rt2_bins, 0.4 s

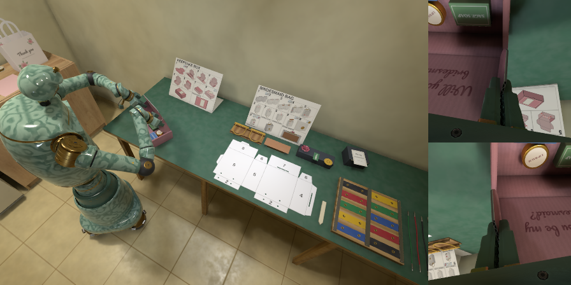R 531 -122 168, 57 9 -82, -23 97 -6, 2. L 530 101 165, 57 -8 -82, 21 98 5, 2. Base. Camera 206 -1000 1109, 41 47 -78, 78 -63 3

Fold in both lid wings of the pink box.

0 119 135 120 151 107 70 254 119 120 121 107 106 185 254 128 128 128
